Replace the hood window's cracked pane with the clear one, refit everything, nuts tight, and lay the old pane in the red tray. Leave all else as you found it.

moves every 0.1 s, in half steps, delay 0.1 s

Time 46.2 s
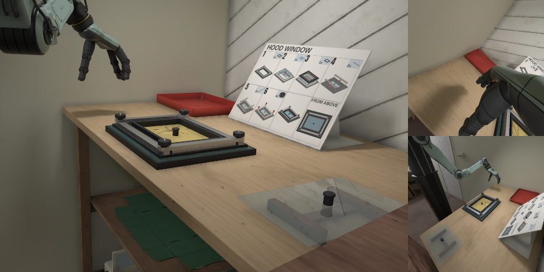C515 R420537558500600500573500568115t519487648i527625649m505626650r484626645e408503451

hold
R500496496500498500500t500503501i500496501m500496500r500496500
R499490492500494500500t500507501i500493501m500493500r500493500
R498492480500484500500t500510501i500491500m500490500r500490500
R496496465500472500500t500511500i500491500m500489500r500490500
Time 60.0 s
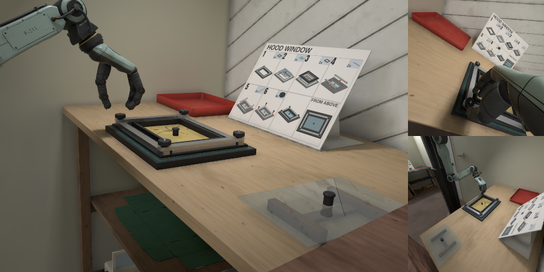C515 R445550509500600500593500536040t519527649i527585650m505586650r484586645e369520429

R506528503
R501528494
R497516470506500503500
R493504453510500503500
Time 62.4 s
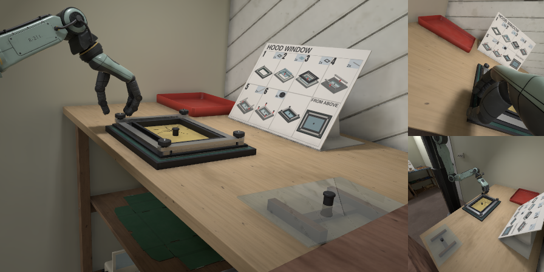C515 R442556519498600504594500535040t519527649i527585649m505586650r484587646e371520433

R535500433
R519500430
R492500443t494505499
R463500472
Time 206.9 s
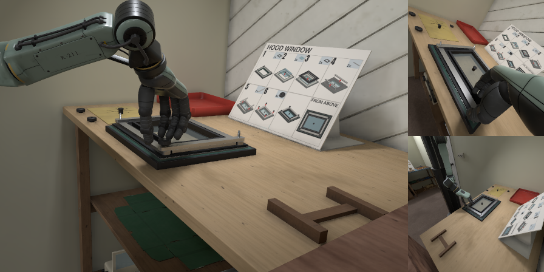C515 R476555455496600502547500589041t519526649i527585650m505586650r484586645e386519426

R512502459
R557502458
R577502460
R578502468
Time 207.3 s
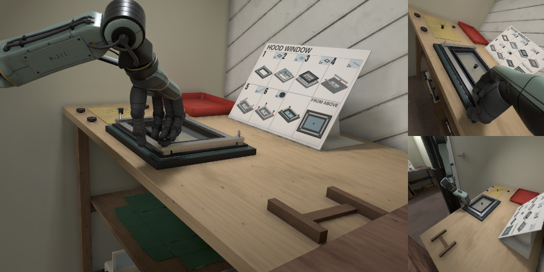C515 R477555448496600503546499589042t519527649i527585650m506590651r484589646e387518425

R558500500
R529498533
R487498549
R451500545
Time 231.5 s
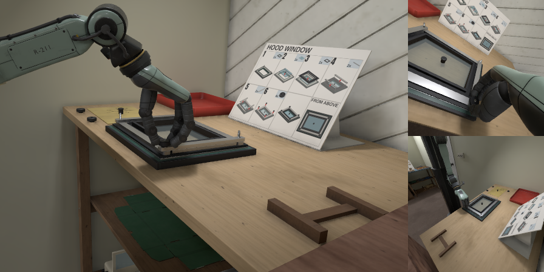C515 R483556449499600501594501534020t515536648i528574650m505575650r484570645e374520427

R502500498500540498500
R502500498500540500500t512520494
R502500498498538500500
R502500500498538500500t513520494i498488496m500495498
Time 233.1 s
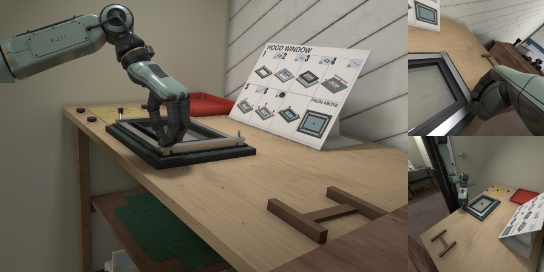C515 R484555450501600501587500451014t524539648i528568648m504575650r484570645e377520431

Rt496518495i499495498r500498500
hold
R500500500500500500500
Rt495515495i500498499r500499500
Rt498510497i500498500m501493498r500499500
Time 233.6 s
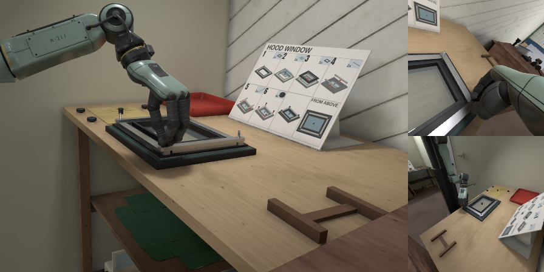C515 R484555450502600502587499450009t523542648i527565647m504574650r484568645e377520431

Rt498504499i500501501m501496499r500498500
R498508498t497501500i500503502m501497500
Rt497499500i500505502m501499500r500501500
Rt497493501i500511502m500505500r500510501
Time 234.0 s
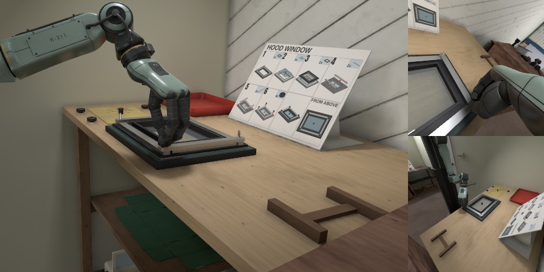C515 R485554450502600502587499450009t523542648i527567649m505572650r484566645e378520431

Rt497487501i500516501m500512500r500515500
Rt497486501i500515500m500513500r500511499
Rt497487501m500509500r500511499
Rt499494500r500507500
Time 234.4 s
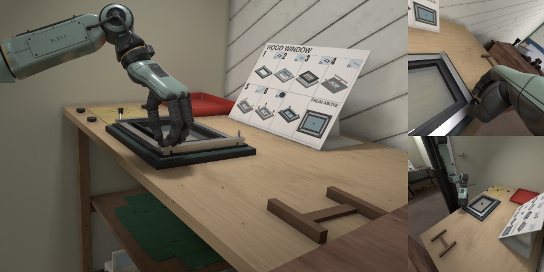C515 R484555450501600501587500450035t520529649i527583650m505584650r484580645e377520431

Rt500498500
Rt500501500
R498502498498494502500
R495506493498484504500
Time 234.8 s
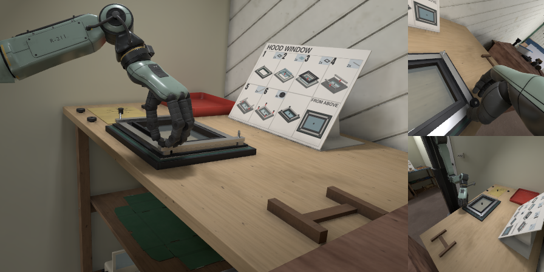C515 R484555450501600501588500452040t519526649i527585650m505586650r484586645e377520430

R493504493500476502500
R496500496500470500500
R498500498500466500500
R500500500500466500500
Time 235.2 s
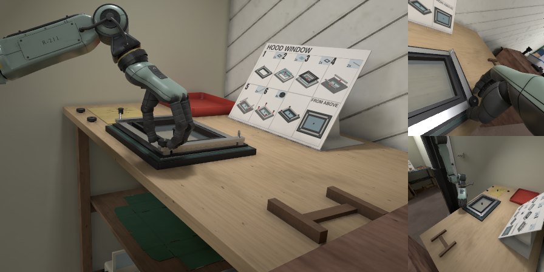C515 R483556449499600500595501469040t519527649i527585650m505586650r484586645e374520429

R500500500500468500500
R500500500500468500500
R498500500502468498500
R498500500502466498500
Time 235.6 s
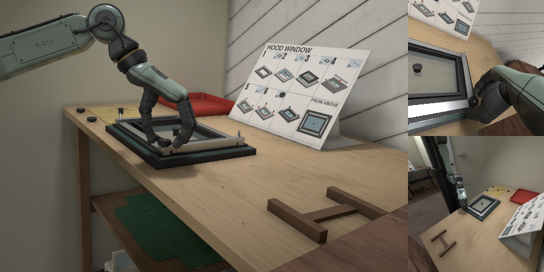C515 R483556449499600500600501498040t519527649i527585650m505586650r484586645e372520428

R500500500500466500500
R500500498500468500500
R500500498500468500500
R500500500500468500500
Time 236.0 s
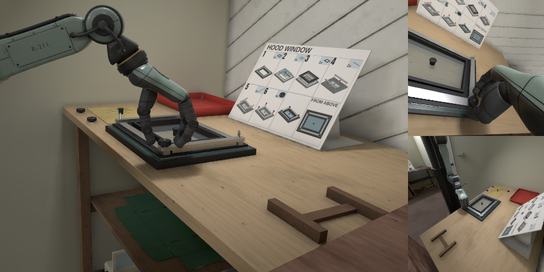C515 R483556449500600500598500521040t519527649i527585650m505586650r484586645e372520427

R500500500502468500500
R500500500502466500500
R500500500500466500500
R500498500500468500500
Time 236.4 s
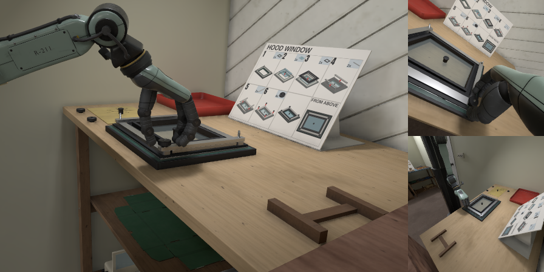C515 R483556449500600500589500546040t519527649i527585650m505586650r484586645e375520427

R500500500500468500500
R498500500500468502500
R500500498500468502500
R500500500502466500500
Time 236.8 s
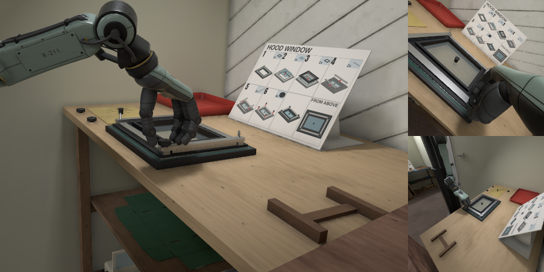C515 R483556449500600500573500569040t519527649i527585650m505586650r484586645e381519426

R500500500502466500500
R500500500500468500500
R500498500500470500500
R500500500500474502500
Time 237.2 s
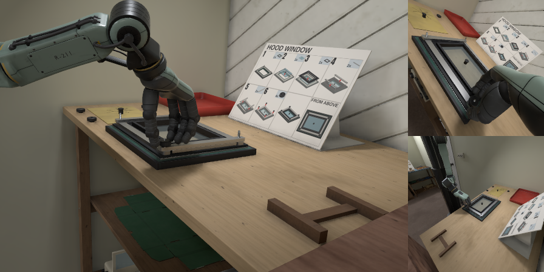C515 R483556449500600500555500583040t519527649i527585650m505586650r484586645e386519425

R500500500500484502500
hold
hold
R500500500500500500500t500503500m500498500r500498500
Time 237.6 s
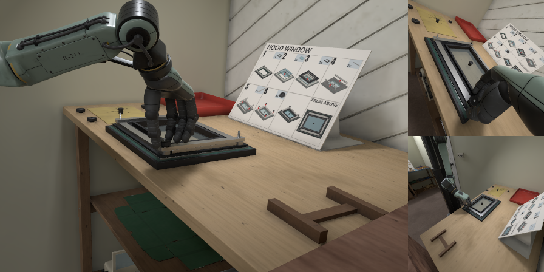C515 R483556449499600500547500589040t519527649i527585650m505586650r484586645e390518425

Rt500506500i500497501m500495500r500495500
Rm500495500
Rt500505500i500496500m500495500r500495500
Rt500505500i500494500m500495500r500495500
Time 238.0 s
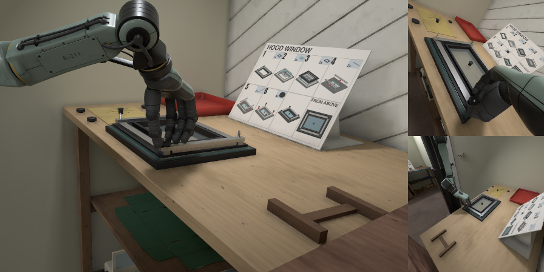C515 R483556449500600500546500589031t519532649i527583650m505581650r484581645e390518425

Rt500505500i500493500m500495500r500495500
Rt500499500m500495500r500495500
R500500500i500493500m500495500r500495500
Ri500498499m500495500r500495500
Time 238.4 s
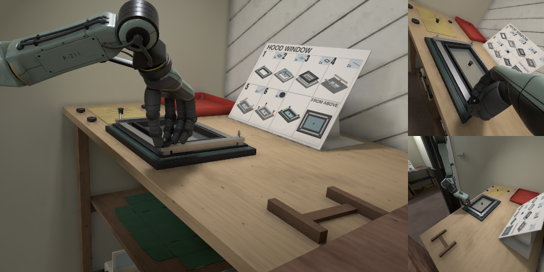C515 R483556449500600500546500589024t519533649i527577651m505575650r484575645e390518425

Rm500498500r500495500
Rt501511498i500493498m500498499r500496500
Rt502519495i500488497m500496498r500497500
R498500498500504500500
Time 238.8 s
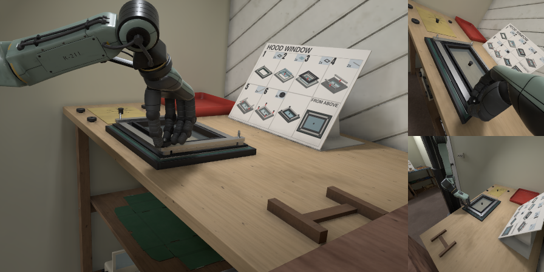C515 R483556449500600500546500589021t520534649i527575650m505573650r484569645e390518425

R500502500500518500500t501515496
R500502500500532500500
R500500500500536500500t502516496i499488497m501495498
R500502500498538500500t504518495i499488496m501494497
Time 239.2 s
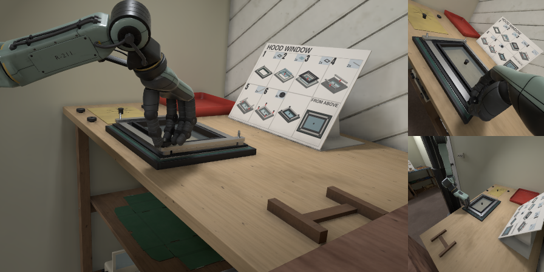C515 R483556449499600501560500580020t517535648i528575650m505574650r484568645e386518425

R500502500498538500500t506520494i499487496m501493497
R500502498500536500500t508521494i499486495m500492497
R502502498500526498500
R500502500500518498500t511521494
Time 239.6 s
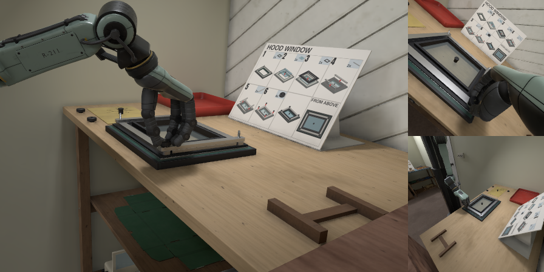C515 R483556449499600501579500561019t514536648i528574650m505574650r484568645e379520426

R500500500500514500500
R500500500500514500500
R500500500500514500500
R500500500498516500500t512522493m500494497
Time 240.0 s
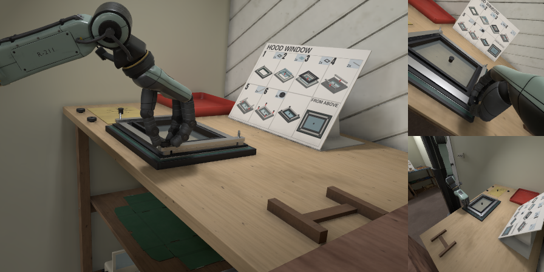C515 R483556449500600501585500552019t514536648i528574650m505573650r484568645e377520427

R500502500498524500500
R502502498500534500500
R502500498500538500500t508521494m501492497
R502500498500538500500
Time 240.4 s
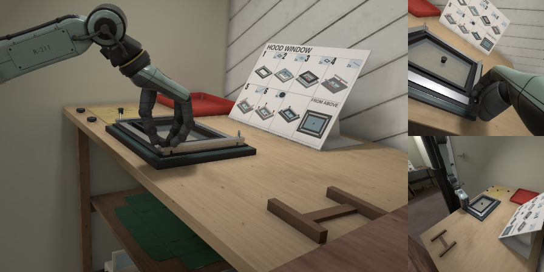C515 R483556449499600500594500534019t518536648i529573650m504575650r484568645e374520427

R502500498500528500500
R502500496498518500500t503519494
R503500494498514500500
R500500498500498500500
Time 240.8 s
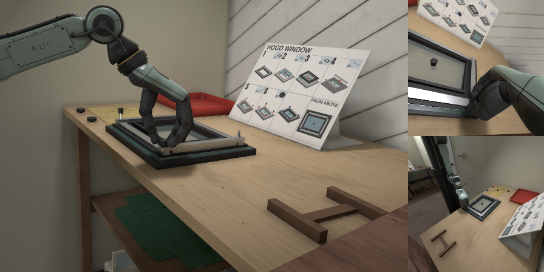C515 R483556450499600500599501515018t522537648i528572650m505575650r484568645e372520427

hold
hold
hold
Rt502519494m501490496
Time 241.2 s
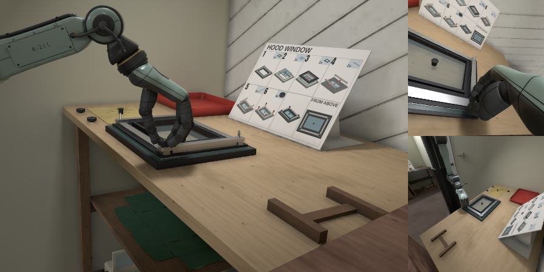C515 R483556450499600500598500519018t522537648i528572649m505575650r484568645e372520427

R500500500500500500500
hold
hold
hold
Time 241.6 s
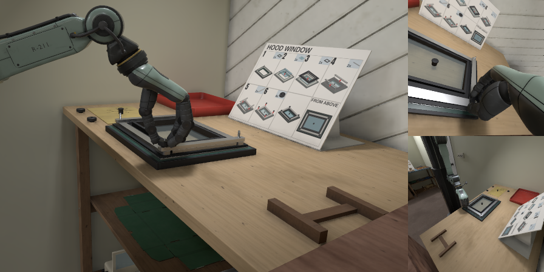C515 R483556450500600500598500519018t521537648i528571649m505575650r484568645e372520427

R500500500
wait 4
Rt501510497i499495498m501495498
Rt501500500i501500500m500499500
Rt500499500i500501500m500501500r500501500
hold
Rt501500500i499501500m500501500r500502500
Rt500499500i500501500m500501500r500502500
Rt500496500i500505500m500505500r500506500
Rt499491500i499512500m500509499r500512500
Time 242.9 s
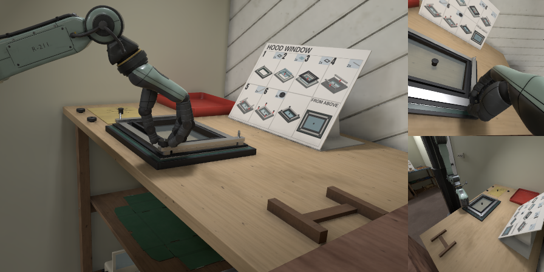C515 R483556450500600500598500519023t521534649i528574650m505578651r484570645e372520427

Rt499490500i499516500m500510499r500512500
Rt499492500i499511500m500507500r500513500
Rt499496500r500509500
Rr500506500
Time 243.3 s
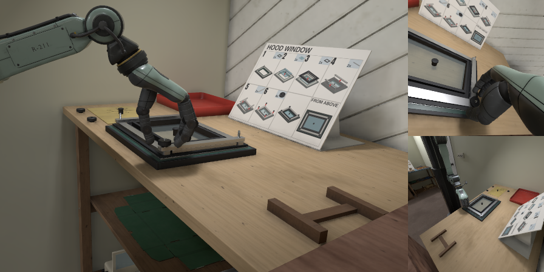C515 R483556450499600500598500519045t520524649i527589650m505588650r484584645e372520427

hold
hold
R500490500
R500476498
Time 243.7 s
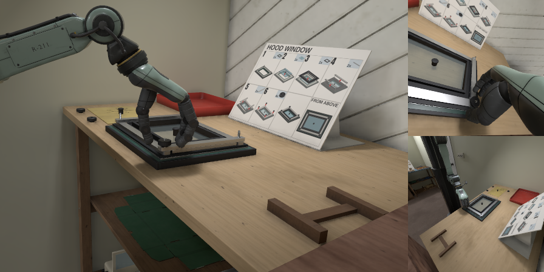C515 R483556450499600500598501519048t520523649i527589650m505589650r484590645e372520427

R496462504
R488452515500498500500
R474460534500492500500
R456480558500486502500
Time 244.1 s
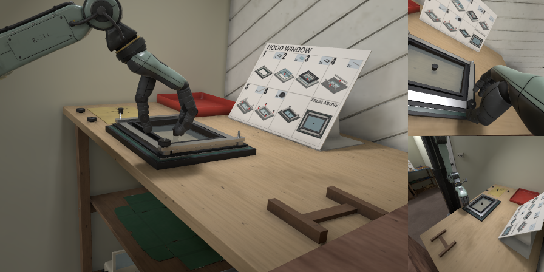C515 R482548451500600500598500519048t520523649i527589650m505589650r484590645e373520428

R444496575500482502500
R439500580500480500500
R437500582502480500500
R437500582502480500500
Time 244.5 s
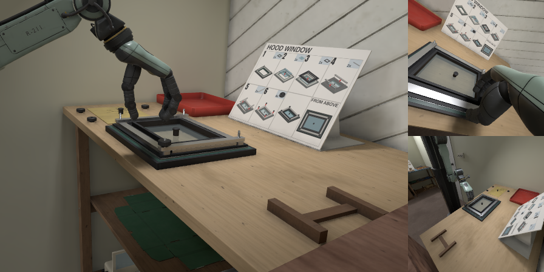C515 R470546466500600500595500531048t520523649i527589650m505589650r484590645e368520427

R437502582502480502500
R439500582502480502500
R439500582502480500500
R437502582502478500500
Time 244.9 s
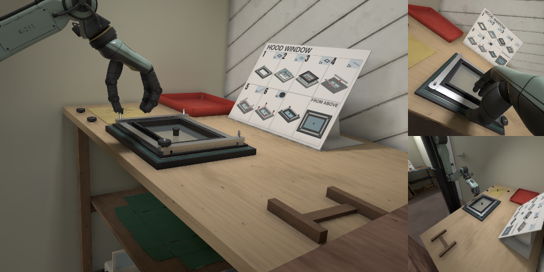C515 R455545487500600500588500547048t520523649i527589650m505589650r484590645e364520425

R437502582502478502500
R439500582502480502500
R439500584502480502500
R437500584502480502500
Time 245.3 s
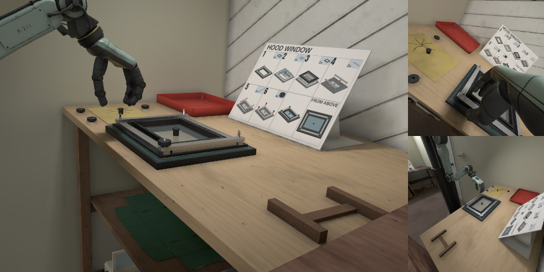C515 R443545503500600500581500559048t520523649i527589650m505589650r484590645e365520425

R437500584502480500500
R437500582502480500500
R439504580502480502500
R442512578502478502500
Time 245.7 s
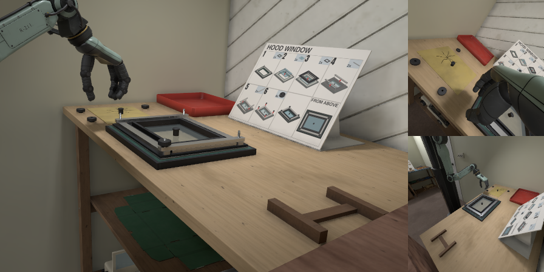C515 R429545522501600500571500570048t520523649i527589650m505589650r484590645e368520429

R451530567502482500500
R465554549502490500500
R481560528502494502500
R493550511
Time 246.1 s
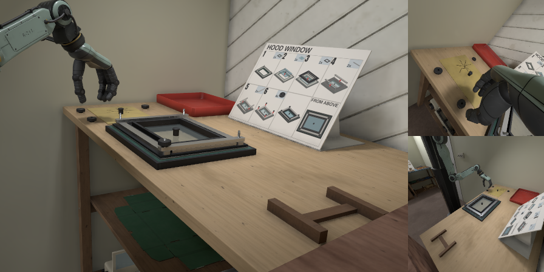C515 R418554537501600499561500579048t520523649i527589650m505589650r484590645e370520434

R500532502
R500514500
hold
hold
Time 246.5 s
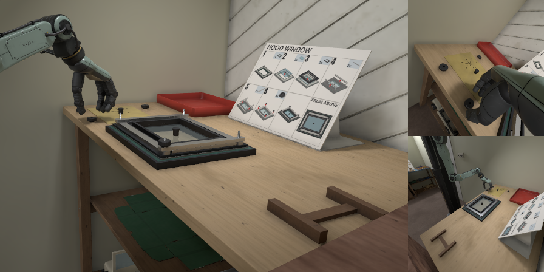C515 R417560538500600500561500579048t520523649i527589650m505589650r484590645e370520433

R500514500t500503500i500499500m500498500r500498500
R500526500t500506500i500496500m500494500r500495500
R498532500r500495500
R498528500t500505500i500496500m500494500r500495500
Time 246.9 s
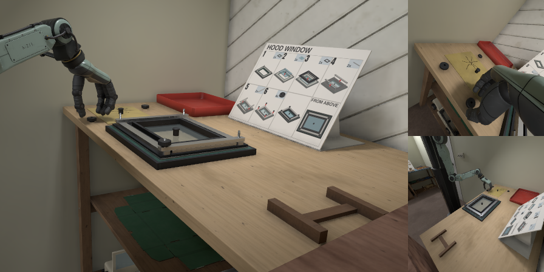C515 R417563538500600500561500579041t520526649i527587650m505585650r484586645e369520432

R500518500t500504500i500496500m500494500r500495500
Rt500504500i500496500m500494500r500495500
Rt500504500i500496500m500494500r500495500
Rt500505500i500496501m500494500r500495500
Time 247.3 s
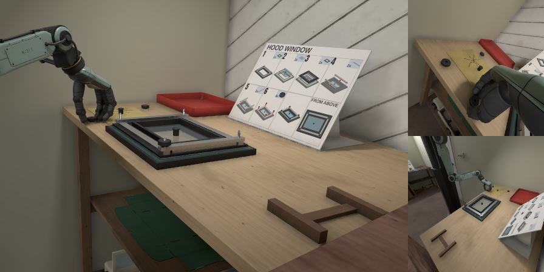C515 R417566538500600500561500579032t520530649i527583650m505579650r484581645e369520432

Rt500505500i500496501m500494500r500495500
Rt500505500i500495500m500494500r500495500
Rt500500499i500492499m501499499r500495500
R498500498i500492499r500495500
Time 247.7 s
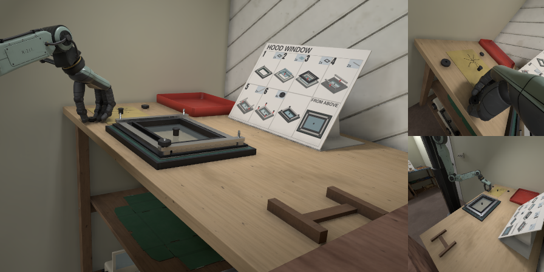C515 R417566538500600500561500579023t520533649i527577650m505573651r484574645e369520432

R498488500t500504499i500499500m500497499r500494500
R502468500t500509498i500500499m500496499
R508442501t501510498i500500499
R516424500t500508499i500497499
